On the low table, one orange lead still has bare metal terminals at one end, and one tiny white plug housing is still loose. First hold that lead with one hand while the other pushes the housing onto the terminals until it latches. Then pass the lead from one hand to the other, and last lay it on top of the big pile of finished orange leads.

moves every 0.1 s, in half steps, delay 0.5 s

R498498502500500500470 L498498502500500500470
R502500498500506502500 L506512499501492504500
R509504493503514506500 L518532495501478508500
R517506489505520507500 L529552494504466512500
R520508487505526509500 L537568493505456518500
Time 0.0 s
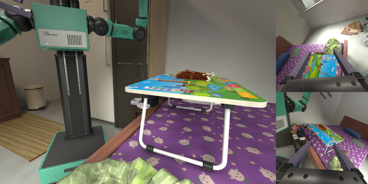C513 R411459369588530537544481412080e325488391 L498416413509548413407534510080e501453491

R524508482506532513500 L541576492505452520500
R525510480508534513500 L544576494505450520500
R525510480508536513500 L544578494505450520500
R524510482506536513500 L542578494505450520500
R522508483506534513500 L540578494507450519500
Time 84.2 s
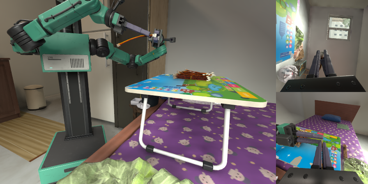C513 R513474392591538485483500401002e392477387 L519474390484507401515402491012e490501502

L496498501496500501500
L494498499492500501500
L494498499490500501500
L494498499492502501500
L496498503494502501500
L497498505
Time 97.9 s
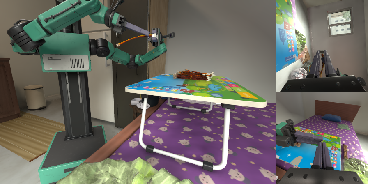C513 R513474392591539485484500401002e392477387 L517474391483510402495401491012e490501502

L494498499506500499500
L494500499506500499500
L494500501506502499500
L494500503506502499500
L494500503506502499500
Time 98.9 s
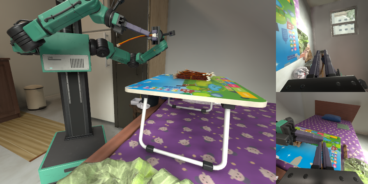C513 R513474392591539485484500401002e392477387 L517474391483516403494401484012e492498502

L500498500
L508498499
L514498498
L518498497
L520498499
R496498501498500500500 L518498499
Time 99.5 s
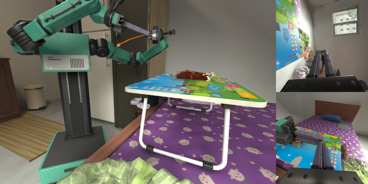C513 R513474392591539485484500401002e392477387 L517474391483518403494402482012e492498502

R498498500486494502500 L510498501505498503500
R498498500472488504500 L502500502507498509500
R496498501456482506500 L498502500510498513500
R496498503445476508500 L496504503512498516500
R498496502439474511500 L497504505515498518500
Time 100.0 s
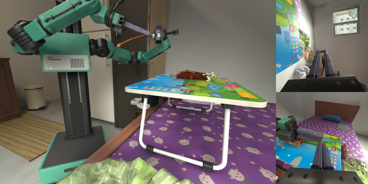C513 R513474392591538485484500401002e392477387 L521474390482519403494402482012e494496500

R498498502439474511500 L496504503515498520500
R496498503439474509500 L496506503515498520500
R496498501439474509500 L496506503515498518500
R496498501439474511500 L496504503515500518500
R498498502439474511500 L497504505515500520500e508498485
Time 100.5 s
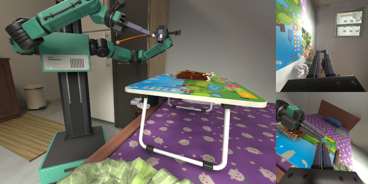C513 R513474392591538485497468405002e392475386 L523475390481524405503403475012e496494499

R498498502437474511500 L497504505515498520500
R498498502437474509500 L496506503515498518500
R496498501439472509500 L494506503515498518500
R496498501439472511500 L494504503515498518500
R496498501439474511500 L494504503515498518500
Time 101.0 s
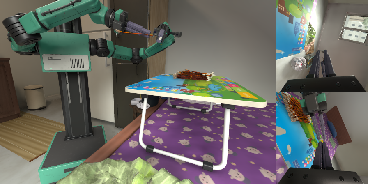C513 R513474392591538485523422441002e390471386 L523477391477534409521410461012e498490497

R498498502437474509500 L494504503515498520500
R498498502437474509500 L494504503513498520500
R496498501439474511500 L494504503513498518500
R496498501439474511500 L495504505515498518500
R496498503441474509500 L494502503515500518500
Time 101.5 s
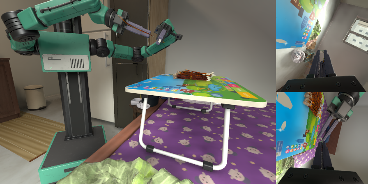C513 R513474392591538486539408502002e390468386 L522479391471542414538422450012e500488493

R498496502451480507500 L494502503512500514500
R498498500464486505500 L494500503508498511500
R496500503480492503500 L492494501
R496498503 L488490500
L488490500
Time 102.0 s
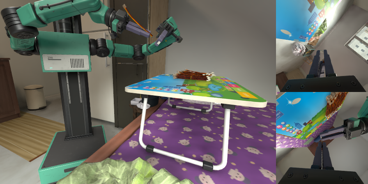C513 R513474392591539486539432562002e389465386 L522481392465547419552438441012e501485490

L490492501
L494494501
hold
hold
hold
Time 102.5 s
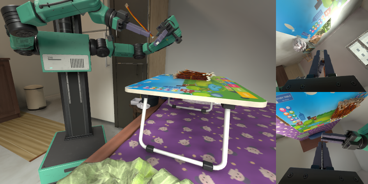C513 R513474392591539486533454583002e389464386 L520481392461549422558447438012e502483489

hold
hold
hold
L494492501
L494488501
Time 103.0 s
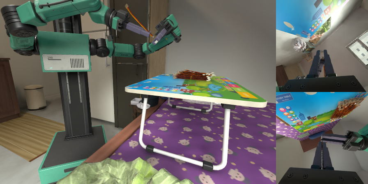C513 R513474392591539486533454582002e389464386 L519480392461549422558447438012e502483489

L494488501
L496492501
L496494501
hold
hold
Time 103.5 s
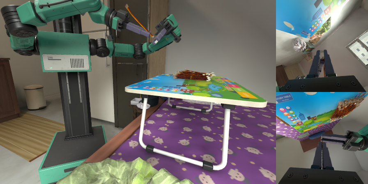C513 R513474392591539486533454582002e389464386 L519479392461549422558447438012e502483489

hold
L494496501506504499500
L492494501510506501500
L492494501508508497500
L492494501503510493500
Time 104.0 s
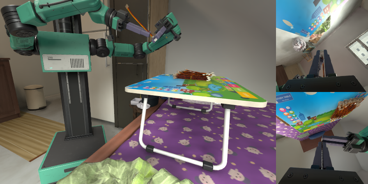C513 R513474392591539486533454582002e389464386 L518478392461549422558447438012e502483488

L492494501499510492500
L494494501497506492500
L492492501497504494500
L492492501497502496500
L492494501
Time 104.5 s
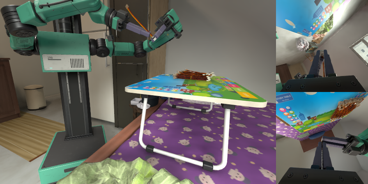C513 R513474392591539486533454582002e389464386 L517477392457554427552449432012e503479485

hold
L494494501
hold
hold
hold
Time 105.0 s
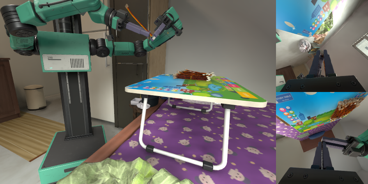C513 R513473392591539486533454582002e389464386 L517476392458554428548445431012e503479485

hold
L494494503
hold
hold
L494496501
L492496499
hold
L492496499
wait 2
L494496503501500504500
L494494503501498506500
L494496501501496506500
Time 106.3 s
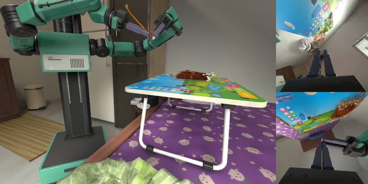C513 R513473392591539486533454582002e388464386 L516476391458554427548445431012e503479485

L494496501499496508500
L494494501499494508500
L496494501499494506500
L494494501499496504500
L494496501501498504500
hold
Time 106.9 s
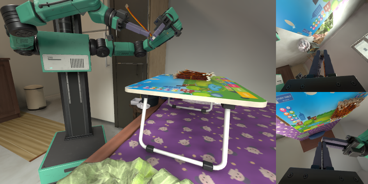C513 R513473392591539486533454582002e389464386 L516476392458553427552448432012e503480486

hold
L492494501503500506500
L490494503505500507500
L490492503505504505500
L492492501505506503500
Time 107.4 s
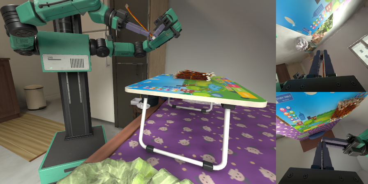C513 R513473392591539486533454582002e389464386 L516476392459552425557450434012e503481486

L494492499
L494494499502504502500
L492496499504506501500
L492496499504506501500
hold
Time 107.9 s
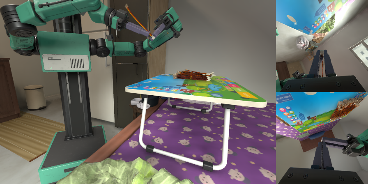C513 R512473392591539486532454582002e388464386 L516476392457554428558455432012e503479485

L492494503
hold
hold
hold
L490494501493502495500
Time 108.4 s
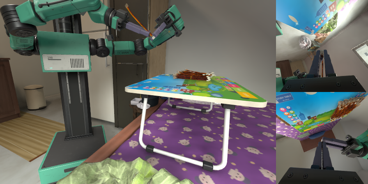C513 R513473392591538485533454582002e388464386 L516476391454556431556458428012e504477483

L488492502486502488500
L490490501487502492500
L492490501490498499500
L492492499490496501500
L492492499490496499500
L492494499490496499500
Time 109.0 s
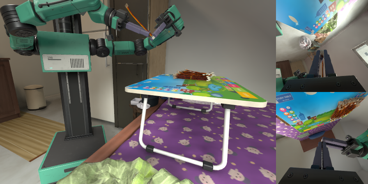C513 R512473392591539486533454582002e388464386 L516476392455556430555456429012e504477483

L490494499492496501500
L490494501494498501500
hold
L492492501
L492492501498502502500
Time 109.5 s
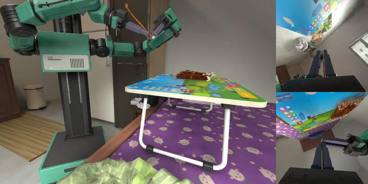C513 R512473392591538486532454582002e388464386 L516476391461551424555447436012e503481487

hold
hold
L494494501497508507500
L494496501498512512500
L496498501498514514500
L494496501498514514500
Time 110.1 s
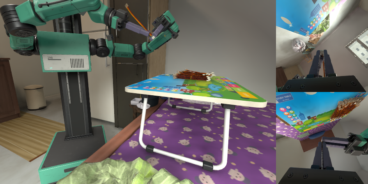C513 R512473392591538486533454582002e388464386 L516476391463549421557445439012e502484489

L494496501498512512500
L492494501497512508500
L494494501497508505500
hold
hold
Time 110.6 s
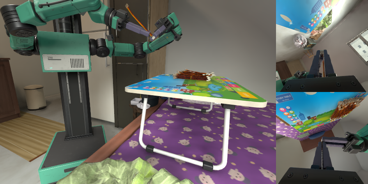C513 R513473392591539486533454582002e389464386 L516476392453544424556449435012e503482487

L492496501
L492496501498500502500
L492494503
L494492503498500500500
L494492501496498501500
L493494497
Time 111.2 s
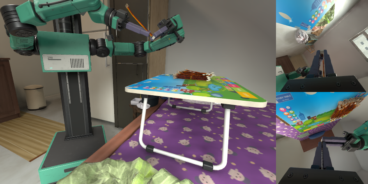C513 R513473392591538486533454582002e389464386 L516476392446540426555451432012e503480485

hold
L492496499498500500500
L492496501
L492494503
hold
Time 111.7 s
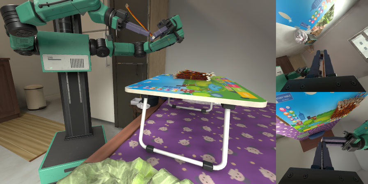C513 R513473392591538486532454582002e388464386 L516476392447539425556450434012e503481486

hold
L498500500
L504504501
L512510502498500500500
L517516504
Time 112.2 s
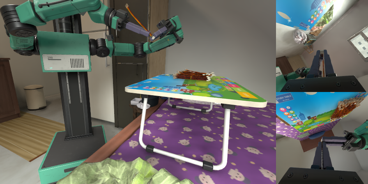C513 R513473392591539486533454582002e388464386 L516476392448539424557450435012e503481486

L519518503
L516514502499500496500
L508508501491506483500
L500502502483514466500
L498498502472524447500
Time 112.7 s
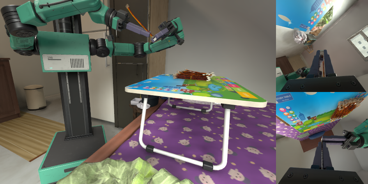C513 R513474392591539486533454582002e389464386 L518478392447538424556449435012e503481486

L496496503464530433500
L496498501461534427500
L498498500463536427500
L498498502465538426500
L496498503465538424500
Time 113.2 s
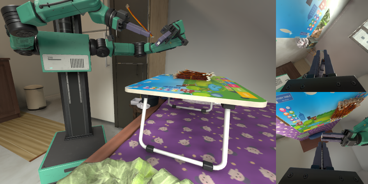C513 R513474392591539486533454582002e389464386 L522481392448541425541434437012e503481485

L496498501465540424500
L498496500467542426500
L498498502469544426500
L496498503469544426500
L496498503469546428500
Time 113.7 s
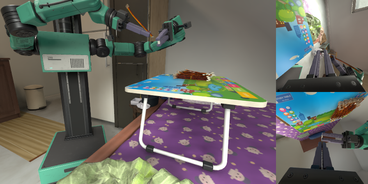C513 R513474392591539486533454582002e389464386 L521481392454548426466413464012e503480485

L498498500471546427500
L498498500473548427500
L498496500475548427500
L496498503475550427500
L496498503478550430500
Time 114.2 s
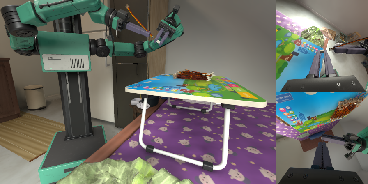C513 R513474392591539486533454582002e389464386 L521481392461556427411456513012e503481485

L498498500484540444500
L498498500488530459500
L498498502493516479500
L496496503
L492492501
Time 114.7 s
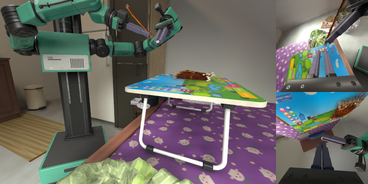C513 R513474392591539486533454582002e389464386 L521481392469562428422527557012e503480485

L490490499500500500500
L490492499
L490494501
hold
hold
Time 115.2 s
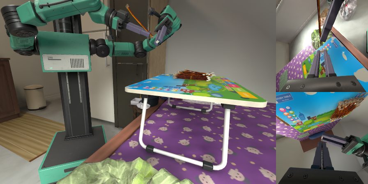C513 R513474392591539486533454582002e389464386 L521480392472564429443549566012e503480485

L498496500
hold
L498498502
L502504502
L508508503
L514512502
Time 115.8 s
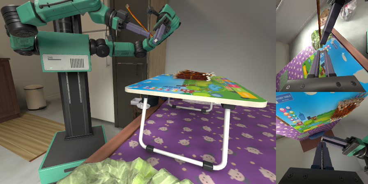C513 R513474392591539486533454582002e389464386 L520479392472564429443549566012e503480485

L517516504502498502500
L515516504511490508500
L513514506521480519500
L513518508531470530500
L516522512537462535500
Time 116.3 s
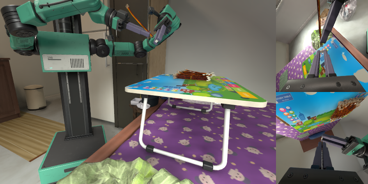C513 R513474392591539486533454582002e389464386 L522481392472564429443549566012e503480485

L516524516541458532500
L517522518541454530500
L515524520541452528500
L513524520540450524500
L513526520540448523500e503488477
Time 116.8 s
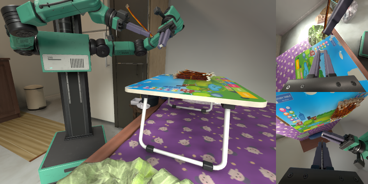C513 R513474392591539486533454582002e389464386 L526486393471572437425525562012e504475482

L513526522539446519500
L512528525539444515500
L510524525536442513500
L509526523534440509500
L509528523533440505500
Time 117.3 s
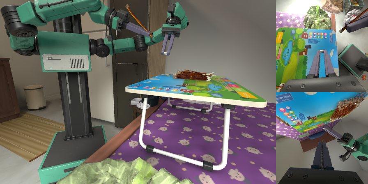C513 R513474392591539486533454582002e389464386 L531493398474585455404483522012e504470476

L507530523533438501500
L507532521530438500500
L507532519526438496500
L507532519525436492500
L505534518523434491500
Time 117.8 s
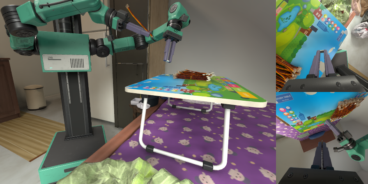C513 R513474392591539486533454582002e389464386 L535502405482595474412472461012e504468474

L504534514519438489500
L501532510511460492500
L499528506505484495500
L499520504
L498514502
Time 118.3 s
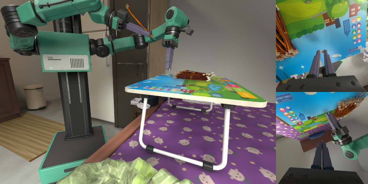C513 R513474392591539486533454582002e389464386 L538510409493599491446489417012e504468474

L498506502498500500500
L496500503
L496498501
hold
hold
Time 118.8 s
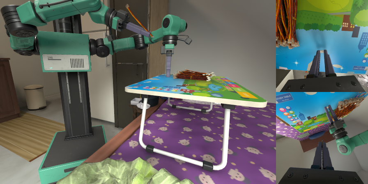C513 R513474392591539486533454582002e389464386 L538519412500600500474501403012e505469474

hold
L498498502
L498502502
L498506502502500500500
L498506502
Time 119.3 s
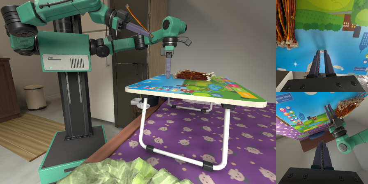C513 R513474392591539486533454582002e389464386 L538520411500600500474500403012e505470475

L498504502
L498504502
L498504500
L498506500
L498504500
L496504503
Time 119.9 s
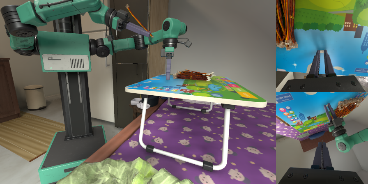C513 R513474392591539486533454582002e389464386 L538522412500600501474501403012e505470475

L496506503
L498498500
hold
L498498502
hold
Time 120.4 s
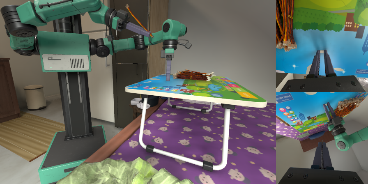C513 R513474392591539486533454582002e389464386 L539523412500600500474501403012e505470475

hold
hold
L496498501500500500510
hold
L498498502
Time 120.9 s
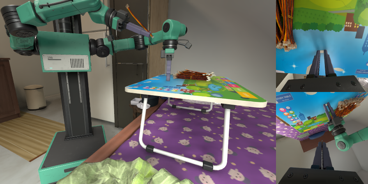C513 R513474392591539486533454582002e389464386 L539523412500600501474501403012e505470475

L498498502
hold
hold
L502496500
L506494499
L508496499500502500500
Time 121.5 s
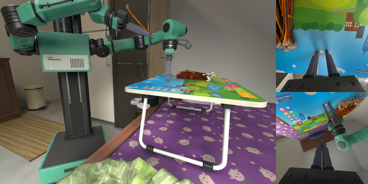C513 R513474392591539486533454582002e389464386 L539523412500600501474501403022e505470475

L508498499
L504500499500502500500
L500500500
hold
hold
L498498500500500500478
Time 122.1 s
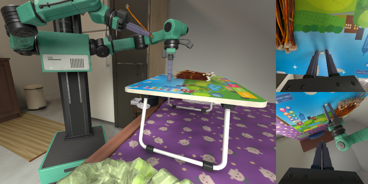C513 R513474392591539486533454582002e389464386 L540523411500600501473501404022e505469474

hold
hold
hold
hold
hold
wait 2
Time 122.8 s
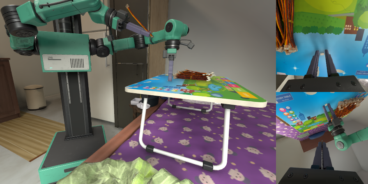C513 R513474392591539486533454582002e389464386 L541523411499600501473501404012e505469472

L496470503
L496442501496498503500
L489428492490490512500
L482428484481482521500
L476442477476476530500
L476456473471472535500
L476462471469470537500
L474462472469468537500
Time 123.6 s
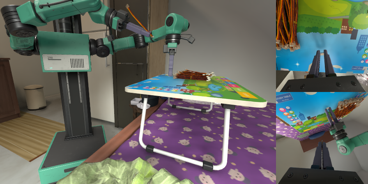C513 R513474392591539486533454582002e389464386 L540513410496600497476496403012e504466472

L476460471469468537500
L476458471469470537500
L478458471469470537500
L478458471469470535500
L478458475470472533500
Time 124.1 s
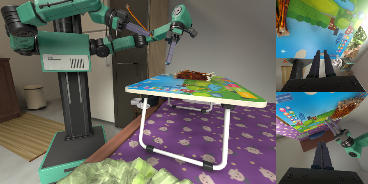C513 R513474392591539486533454582002e389464386 L534501403470589466508467406012e504468473

L475456479474476528500
L468458487483486519500
L460460492491494509500
L463468497
L474476500
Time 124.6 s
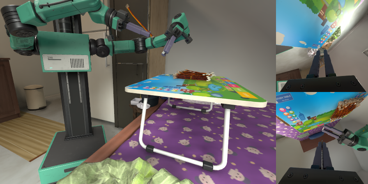C513 R513474392591539486533454582002e389464386 L529490395459565436544452424012e504474480

L484486500
hold
hold
hold
L494496501
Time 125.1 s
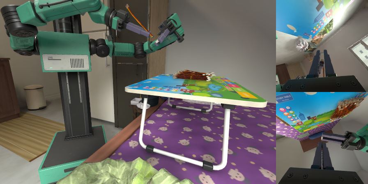C513 R513474392591539486533454582002e389464386 L521481392459552425557451434012e503482485

L492494501500502498500
L492492501499504496500
L492492501499504494500
L492492501497504494500
L492494501
L492494501500502498500
